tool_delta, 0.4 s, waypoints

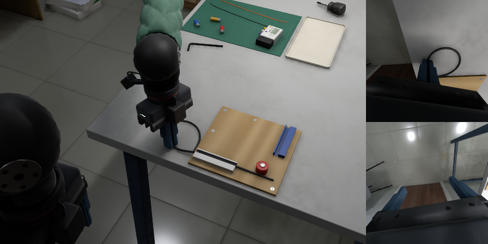R -154 488 251, 0 100 0, 34 0 94, 110. L -30 688 624, 10 99 -10, 71 0 71, 3. Camera 1482, 0 71 70, 100 0 0

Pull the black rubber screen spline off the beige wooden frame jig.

R500500500500500500500 L492500361501500510497
